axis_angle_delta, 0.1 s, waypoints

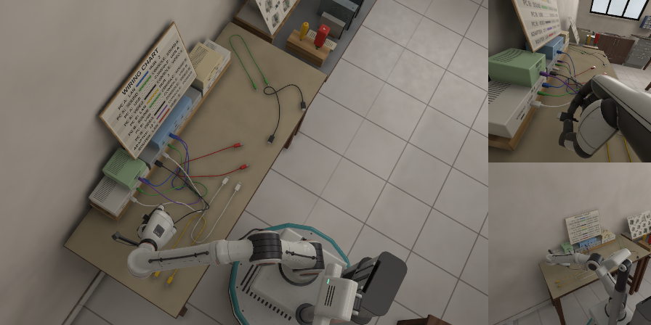R 643 185 83, 44 -11 -89, -14 -99 5, 5, tips 25 47 154, 26 83 156, 9 64 89, -15 61 80, -31 59 73. Base. Camera 204 416 1973, 13 -31 -94, -85 -52 6

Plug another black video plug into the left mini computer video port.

position: 2.2 0.6 -1.1; rotation: 0.70 -0.21 -0.68 0.8; gripper: 0.0; thumb: 0.2 1.4 -0.6; index: 0.2 -1.4 -0.7; middle: 0.0 -0.1 0.1; ring: 0.0 0.0 0.0; little: 0.1 -0.1 0.1
base: 0.0 0.0 0.0
